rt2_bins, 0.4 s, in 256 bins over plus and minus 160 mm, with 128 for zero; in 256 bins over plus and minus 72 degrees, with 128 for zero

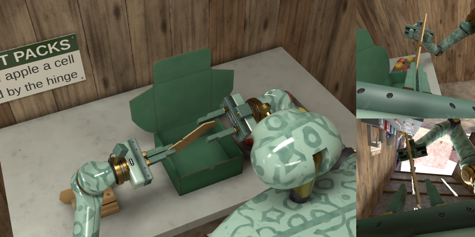R 441 43 288, -9 100 4, -90 -7 -43, 40. L 457 137 241, 9 -100 -4, -90 -7 -42, 2. Base. Camera -267 382 1070, 68 -26 -69, -39 -92 -4

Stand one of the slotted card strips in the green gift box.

0 128 128 128 128 128 128 255 128 128 128 128 128 128 255 128 128 128
